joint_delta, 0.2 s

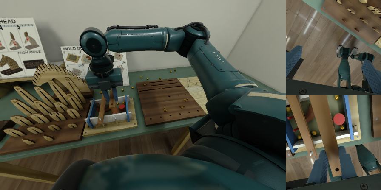R joints 105 30 -91 107 105 -92 97, 404 -80 162, -1 0 -100, -34 -94 0, 21. L joints -25 135 36 90 130 -92 25, 438 325 298, 0 0 -100, 0 -100 0, 110. Torso joints 377. Base. Head -31 43. Camera 100 -43 440, 62 -38 -68, -52 -85 0

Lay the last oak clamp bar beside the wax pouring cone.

R486499491505484513504479 L499500500499500500500500 B500500500 E501500
